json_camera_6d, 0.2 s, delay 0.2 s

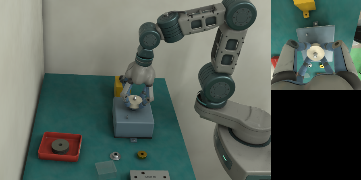R -2 35 1315, -18 81 55, 70 50 -51, 50, tips 0 -35 156, 34 0 157, 0 34 157, -35 0 157. Base. Camera 870, 11 -83 -55
{"arm": {"position": [-0.002, 0.035, 1.315], "rotation": [0.689, -0.294, 0.662, 0.701, 0.500, -0.508], "gripper": 0.050, "thumb": [0.000, -0.035, 0.156], "index": [0.034, 0.000, 0.157], "middle": [0.000, 0.034, 0.157], "ring": [-0.035, 0.000, 0.157]}, "base": [0.000, 0.000, 0.000]}

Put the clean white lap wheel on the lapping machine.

{"arm": {"position": [-0.003, 0.042, 1.320], "rotation": [0.689, -0.292, 0.663, 0.701, 0.502, -0.507], "gripper": 0.055, "thumb": [0.000, -0.039, 0.156], "index": [0.037, 0.000, 0.157], "middle": [0.000, 0.037, 0.157], "ring": [-0.038, 0.000, 0.157]}, "base": [0.000, 0.000, 0.000]}
